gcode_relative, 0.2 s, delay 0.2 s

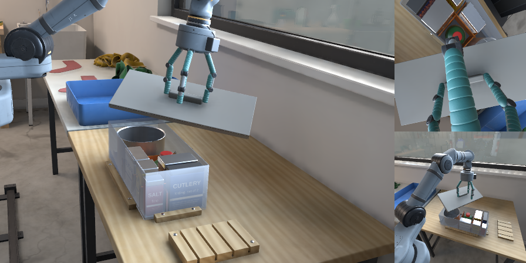R 600 -140 236, -17 -3 -99, -98 4 17, 116. Base. Camera 166 -1205 554, 39 86 -34, 92 -39 5

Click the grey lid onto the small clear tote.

G91 G1 X-28.3 Y-3.4 Z-1.9 A-4.1 B3.7 C-13.4 S107.5
